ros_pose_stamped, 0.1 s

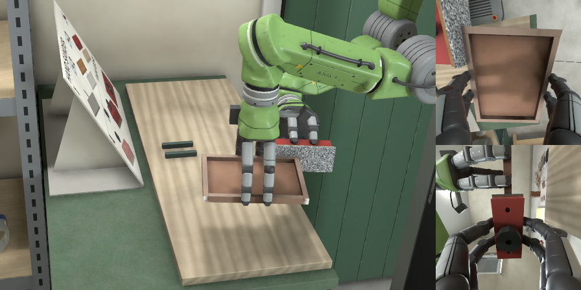R 375 132 158, 18 98 -1, 0 -1 -100, 39, tips 18 -27 145, 18 28 146, -18 28 146, -18 -27 145. L 492 203 165, 0 1 -100, 19 98 1, 126, tips 18 74 146, 18 -70 147, -18 -71 147, -18 74 146. Base. Camera 849 1221 870, -23 -82 -52, -97 24 6
right_pose: {position: {x: 0.3750, y: 0.1318, z: 0.1576}, orientation: {x: -0.706, y: 0.065, z: -0.065, w: 0.702}}
right_gripper: {position: 0.0387}
right_thumb: {thumb_x: 0.0184, thumb_y: -0.0270, thumb_z: 0.1454}
right_index: {index_x: 0.0184, index_y: 0.0277, index_z: 0.1456}
right_middle: {middle_x: -0.0184, middle_y: 0.0279, middle_z: 0.1461}
right_ring: {ring_x: -0.0184, ring_y: -0.0269, ring_z: 0.1454}
left_pose: {position: {x: 0.4922, y: 0.2026, z: 0.1646}, orientation: {x: -0.096, y: -0.995, z: -0.003, w: 0.001}}
left_gripper: {position: 0.1261}
left_thumb: {thumb_x: 0.0184, thumb_y: 0.0743, thumb_z: 0.1457}
left_index: {index_x: 0.0184, index_y: -0.0703, index_z: 0.1470}
left_middle: {middle_x: -0.0184, middle_y: -0.0705, middle_z: 0.1468}
left_ring: {ring_x: -0.0184, ring_y: 0.0736, ring_z: 0.1460}
base: {forward: 0.0000, left: 0.0000, turn_left: 0.000}

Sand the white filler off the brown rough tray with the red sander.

right_pose: {position: {x: 0.3394, y: 0.1382, z: 0.1594}, orientation: {x: -0.706, y: 0.062, z: -0.064, w: 0.702}}
right_gripper: {position: 0.0239}
right_thumb: {thumb_x: 0.0183, thumb_y: 0.0073, thumb_z: 0.1297}
right_index: {index_x: 0.0184, index_y: -0.0198, index_z: 0.1196}
right_middle: {middle_x: -0.0184, middle_y: -0.0211, middle_z: 0.1191}
right_ring: {ring_x: -0.0184, ring_y: 0.0192, ring_z: 0.1203}
left_pose: {position: {x: 0.4879, y: 0.1996, z: 0.1671}, orientation: {x: -0.086, y: -0.996, z: -0.002, w: 0.000}}
left_gripper: {position: 0.1139}
left_thumb: {thumb_x: 0.0190, thumb_y: 0.0371, thumb_z: 0.1509}
left_index: {index_x: 0.0174, index_y: -0.0063, index_z: 0.1450}
left_middle: {middle_x: -0.0194, middle_y: -0.0065, middle_z: 0.1448}
left_ring: {ring_x: -0.0194, ring_y: -0.0014, ring_z: 0.1420}
base: {forward: -0.0002, left: -0.0001, turn_left: 0.000}
